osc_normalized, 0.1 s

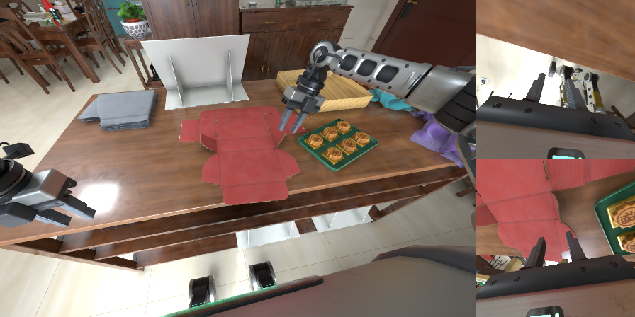R 490 -261 98, -13 29 -95, -6 -96 -29, 40. L 303 300 99, -4 -9 -100, 7 -99 9, 40. Base. Head -12 50. Camera 115 -15 439, 63 -13 -77, -20 -98 0

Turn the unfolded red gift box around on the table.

[0.065, -0.036, -0.009, 0.045, 0.031, -0.005, 0.21, -0.019, 0.063, 0.021, -0.001, 0.005, 0.009, 0.26, 0.000, 0.000, 0.000, 0.000, 0.000]
